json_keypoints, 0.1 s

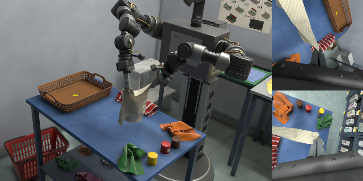R 637 36 285, 19 37 -91, 86 39 34, 2. L 465 54 242, 4 -57 -82, -64 -65 42, 2. Base. Camera 1591 918 947, -67 -58 -47, -68 73 7
{"right": {"points": [613.6, -7.7, 393.9, 627.2, 32.2, 281.0, 646.1, 40.7, 288.4]}, "left": {"points": [461.2, 121.9, 341.0, 458.4, 46.8, 246.7, 472.5, 61.0, 237.6]}, "base": [0.0, 0.0, 0.000]}

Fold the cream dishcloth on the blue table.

{"right": {"points": [619.8, -2.2, 388.0, 635.8, 36.5, 275.1, 652.8, 44.4, 282.0]}, "left": {"points": [457.5, 115.9, 360.3, 457.3, 46.9, 261.6, 468.1, 61.8, 253.2]}, "base": [0.2, 0.0, 0.000]}
